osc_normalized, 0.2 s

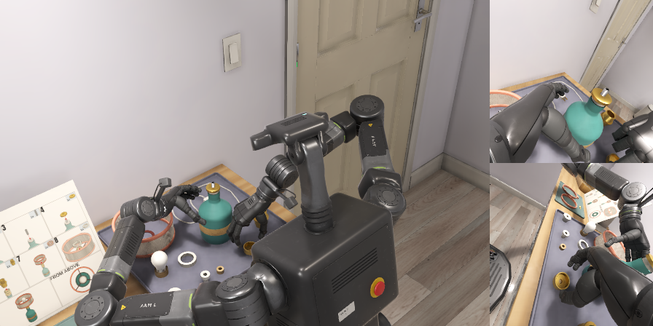R 374 -44 811, 0 1 -100, 34 94 1, 52, tips 15 14 124, 24 80 125, 6 80 125, -10 40 67, -22 39 60. L 521 10 869, -41 -71 -58, -87 50 -1, 96, tips 15 22 118, 21 -115 119, 4 -116 120, -13 -117 116, -28 -112 97. Base. Camera -534 694 1910, 63 -51 -58, -65 -76 -3

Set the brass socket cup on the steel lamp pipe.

[0.000, -0.003, -0.105, 0.000, 0.000, 0.000, 0.01, 0.000, 0.016, 0.000, 0.000, -0.020, 0.000, 0.000, -0.021, 0.000, 0.000, 0.000, 0.000, 0.000, 0.000, 0.000, -0.062, -0.096, -0.081, 0.000, 0.000, 0.000, -1.00, 0.000, 0.000, 0.000, 0.000, 0.000, 0.000, 0.000, 0.000, 0.000, 0.000, 0.000, 0.000, 0.000, 0.000, 0.000, 0.000, 0.000, 0.000]
